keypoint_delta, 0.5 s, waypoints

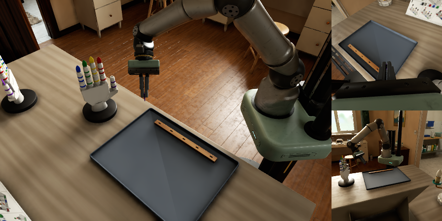R -73 596 675, 2 71 -71, -100 0 -3, 3. Base. Camera 743, 0 71 70, 100 -1 0

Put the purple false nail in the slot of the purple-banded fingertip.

R476459536387499521403499545 B500500500
